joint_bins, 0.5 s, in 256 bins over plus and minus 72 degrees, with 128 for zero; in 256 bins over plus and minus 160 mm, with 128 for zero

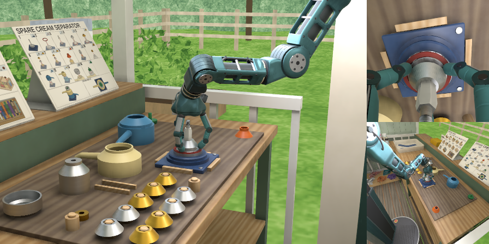R joints -65 26 69 -40 -86 -102, 343 386 73, 2 0 -100, -97 24 -2, 56, tips 0 -37 153, 31 18 153, -31 18 153. Torso joints 811. Base. Camera -604 1316 491, 70 -67 -26, -69 -72 0

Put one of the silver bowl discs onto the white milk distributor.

128 128 128 128 128 128 100 128 126 128 131 130 128 125 130 129 128 128 128 128
